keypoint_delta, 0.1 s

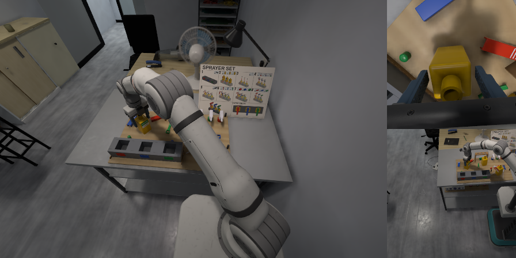R -283 613 551, 0 100 0, 65 0 76, 73. Base. Camera 1489, 0 78 63, 100 0 0

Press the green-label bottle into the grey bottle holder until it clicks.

R501502500499501500499500500 B500500500
